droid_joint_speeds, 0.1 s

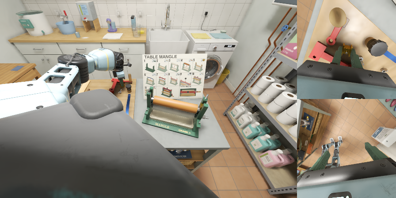R joints 14 116 21 131 121 -85 46, 307 -344 328, -1 0 -100, 0 -100 0, 110. L joints 90 65 -90 44 -84 73 -44, 464 675 47, 0 1 -100, -39 -92 -1, 27. Torso joints 473. Base. Head 45 46. Camera 126 57 574, 50 49 -72, 70 -71 0

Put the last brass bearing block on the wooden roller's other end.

[-0.02, 0.01, 0.00, -0.01, 0.00, 0.01, -0.01, 0.00, 0.35, 0.16, 0.05, 0.30, -0.19, 0.37, 0.17, 0.85, 0.000, 0.000, 0.000, 0.00, 0.00, 0.00]
